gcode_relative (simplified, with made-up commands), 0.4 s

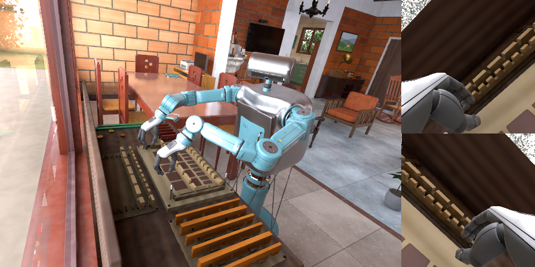R 677 -122 79, -1 0 -100, 100 1 -1, 22, tips 15 28 125, 24 65 126, 7 66 126. L 676 122 79, -1 0 -100, -100 0 1, 22, tips 15 -28 125, 23 -66 125, 6 -65 125. Base. Camera 958 826 586, -47 -79 -40, -88 46 13

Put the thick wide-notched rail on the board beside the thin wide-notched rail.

T1 G91 G1 X55.4 Y0.2 Z-20.4 A0.0 B0.0 C0.0 S22.5
T2 G91 G1 X56.3 Y0.1 Z-20.4 A0.0 B0.0 C0.0 S22.3
